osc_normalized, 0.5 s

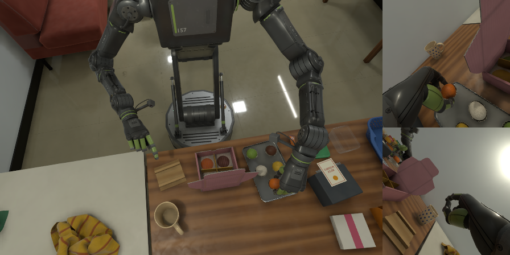R 518 -205 145, 76 12 -63, 51 49 71, 0, tips 33 78 94, 29 110 121, 5 40 64, -10 37 59, -22 37 55. L 642 244 89, -3 -13 -99, -96 29 -1, 20, tips 15 -22 124, 15 -71 125, 6 -43 71, -9 -40 63, -22 -39 58. Base. Camera 795 -14 876, -45 -3 -89, 5 100 -6

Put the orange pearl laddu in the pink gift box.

[0.000, 0.000, 0.000, 0.000, 0.000, 0.000, 1.00, 0.000, 0.000, 0.000, 0.000, 0.000, 0.000, 0.000, 0.000, 0.000, 0.000, 0.000, 0.000, 0.000, 0.000, 0.000, -0.184, -0.053, 0.046, 0.008, 0.007, -0.028, 0.63, 0.000, 0.000, 0.000, 0.000, 0.000, 0.000, 0.000, 0.000, 0.000, 0.000, 0.000, 0.000, 0.000, 0.000, 0.000, 0.000, 0.000, 0.000]
